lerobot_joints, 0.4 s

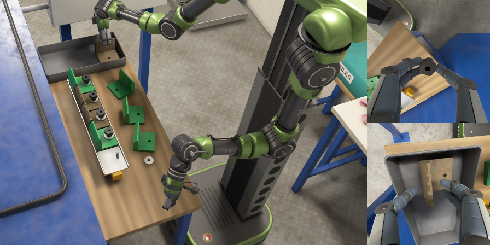R joints 56 25 58 -23 -57 -136, 373 -707 924, 0 11 -99, 4 99 11, 45, tips 0 -32 145, 12 31 147, -12 31 147. L joints -9 -6 113 -30 -80 -131, 465 214 1018, -1 0 -100, 75 66 0, 25, tips 0 21 144, 12 -21 146, -12 -21 146. Torso joints 816. Base. Camera 900 852 2438, -35 -51 -79, -89 44 11
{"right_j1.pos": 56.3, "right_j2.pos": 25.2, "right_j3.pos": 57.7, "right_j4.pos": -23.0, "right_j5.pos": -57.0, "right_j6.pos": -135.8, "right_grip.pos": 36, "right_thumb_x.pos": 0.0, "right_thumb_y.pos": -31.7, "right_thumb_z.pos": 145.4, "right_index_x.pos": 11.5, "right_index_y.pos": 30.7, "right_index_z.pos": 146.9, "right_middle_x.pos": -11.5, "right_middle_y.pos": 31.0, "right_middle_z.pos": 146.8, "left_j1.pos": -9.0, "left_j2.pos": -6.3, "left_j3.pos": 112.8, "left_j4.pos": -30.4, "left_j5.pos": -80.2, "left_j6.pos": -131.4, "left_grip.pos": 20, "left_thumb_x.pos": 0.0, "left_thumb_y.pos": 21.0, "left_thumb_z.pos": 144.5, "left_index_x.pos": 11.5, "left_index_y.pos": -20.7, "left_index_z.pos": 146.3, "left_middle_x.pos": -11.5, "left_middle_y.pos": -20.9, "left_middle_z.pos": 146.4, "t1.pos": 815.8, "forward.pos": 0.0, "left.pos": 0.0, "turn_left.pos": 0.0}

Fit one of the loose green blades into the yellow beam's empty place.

{"right_j1.pos": 51.4, "right_j2.pos": 14.3, "right_j3.pos": 81.0, "right_j4.pos": -28.3, "right_j5.pos": -79.2, "right_j6.pos": -115.2, "right_grip.pos": 36, "right_thumb_x.pos": 0.0, "right_thumb_y.pos": -31.4, "right_thumb_z.pos": 145.7, "right_index_x.pos": 11.5, "right_index_y.pos": 31.6, "right_index_z.pos": 146.8, "right_middle_x.pos": -11.5, "right_middle_y.pos": 31.1, "right_middle_z.pos": 146.7, "left_j1.pos": -9.0, "left_j2.pos": -6.3, "left_j3.pos": 112.8, "left_j4.pos": -30.3, "left_j5.pos": -80.2, "left_j6.pos": -131.4, "left_grip.pos": 8, "left_thumb_x.pos": 0.0, "left_thumb_y.pos": -1.1, "left_thumb_z.pos": 135.4, "left_index_x.pos": 11.5, "left_index_y.pos": -2.6, "left_index_z.pos": 139.7, "left_middle_x.pos": -11.5, "left_middle_y.pos": -0.9, "left_middle_z.pos": 138.4, "t1.pos": 815.7, "forward.pos": 0.0, "left.pos": 0.1, "turn_left.pos": 0.0}
